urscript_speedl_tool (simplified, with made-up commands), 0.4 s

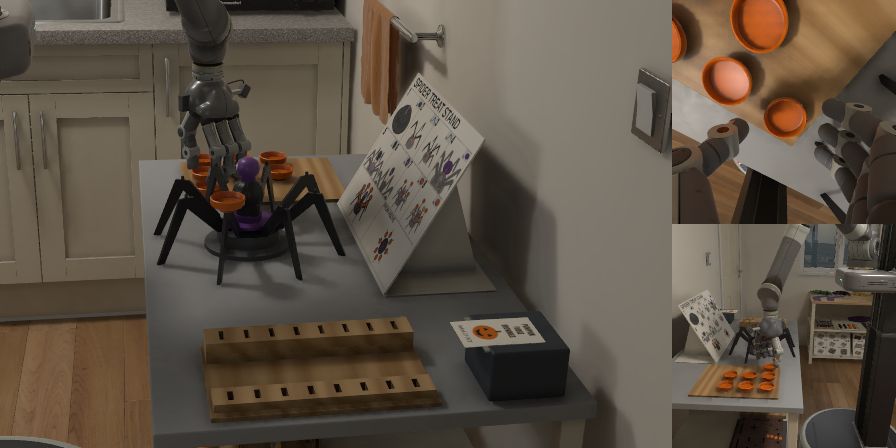R -229 712 2075, -1 100 -1, 68 0 -73, 78, tips 0 -52 176, 30 49 178, 0 50 178, -30 49 178. Base. Camera 781, 1 37 93, 100 -3 0

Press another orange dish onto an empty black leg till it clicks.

speedl(in_tool([0.002, -0.001, 0.007, 0.00, 0.00, 0.00]), a=5)
rq_move(125)
set_thumb([0.000, 0.000, 0.000])
set_index([0.000, 0.000, 0.000])
set_middle([0.000, 0.000, 0.000])
set_ring([0.000, 0.000, 0.000])
set_base([0.000, 0.000, 0.000])
